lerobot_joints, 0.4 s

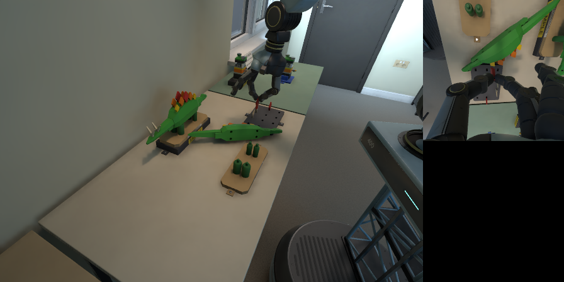R joints 10 17 -28 127 17 33 -30, 489 -297 182, 10 -5 -99, 93 -35 12, 0, tips 0 -11 174, 30 94 176, 0 10 177, -30 94 176. Torso joints 481. Base. Camera 586 510 569, 8 -79 -61, -99 -12 2
{"j1.pos": 10.4, "j2.pos": 16.6, "j3.pos": -28.2, "j4.pos": 126.8, "j5.pos": 17.0, "j6.pos": 33.0, "j7.pos": -30.1, "grip.pos": 0, "thumb_x.pos": 0.0, "thumb_y.pos": -10.6, "thumb_z.pos": 173.9, "index_x.pos": 30.3, "index_y.pos": 94.3, "index_z.pos": 176.1, "middle_x.pos": 0.0, "middle_y.pos": 10.3, "middle_z.pos": 177.1, "ring_x.pos": -30.3, "ring_y.pos": 94.3, "ring_z.pos": 176.3, "t1.pos": 480.8, "forward.pos": 0.0, "left.pos": 0.0, "turn_left.pos": 0.0}

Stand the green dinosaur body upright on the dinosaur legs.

{"j1.pos": 23.3, "j2.pos": 21.4, "j3.pos": -25.2, "j4.pos": 129.4, "j5.pos": 25.4, "j6.pos": 26.3, "j7.pos": -48.1, "grip.pos": 0, "thumb_x.pos": 0.0, "thumb_y.pos": 23.8, "thumb_z.pos": 151.5, "index_x.pos": 30.3, "index_y.pos": 94.4, "index_z.pos": 176.1, "middle_x.pos": 0.0, "middle_y.pos": -44.7, "middle_z.pos": 132.1, "ring_x.pos": -30.3, "ring_y.pos": 95.3, "ring_z.pos": 176.3, "t1.pos": 480.5, "forward.pos": 0.0, "left.pos": 0.0, "turn_left.pos": 0.0}
